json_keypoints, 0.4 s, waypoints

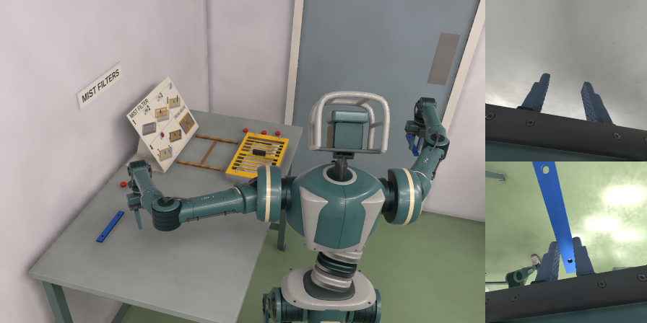R 600 -465 116, 0 0 -100, -7 -100 0, 21. L 135 631 59, -27 -11 -96, 43 -90 -2, 49. Base. Camera -1059 298 1171, 82 0 -57, 1 -100 2
{"right": {"points": [599.6, -464.5, 236.0, 601.1, -444.1, 116.0, 598.1, -485.1, 116.0]}, "left": {"points": [168.0, 644.5, 173.3, 150.2, 600.1, 58.0, 120.6, 661.9, 59.1]}, "base": [0.0, 0.0, 0.000]}

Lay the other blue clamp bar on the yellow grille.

{"right": {"points": [599.6, -464.3, 237.0, 601.1, -448.3, 117.0, 598.7, -480.6, 117.0]}, "left": {"points": [148.4, 667.3, 174.7, 168.4, 630.7, 57.1, 106.0, 659.1, 57.6]}, "base": [0.1, 0.0, 0.000]}
